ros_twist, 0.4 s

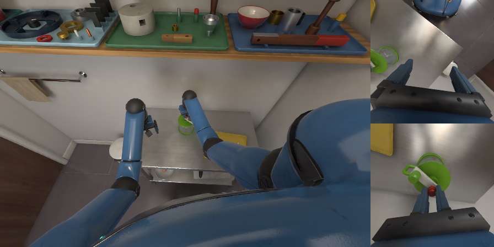R 639 -236 170, 20 0 -98, -1 100 0, 21. L 531 31 268, 0 0 -100, 0 100 0, 94. Base. Camera 96 -25 958, 51 -19 -84, -35 -94 0

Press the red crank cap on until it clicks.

right_twist: {linear: {x: 0.000, y: 0.000, z: -0.022}, angular: {x: 0.00, y: 0.00, z: 0.00}}
right_gripper: {position: 0.000}
left_twist: {linear: {x: 0.000, y: 0.000, z: 0.000}, angular: {x: 0.00, y: 0.00, z: 0.00}}
left_gripper: {position: 0.094}
cmd_vel: {linear: {x: 0.000, y: 0.000}, angular: {z: 0.000}}
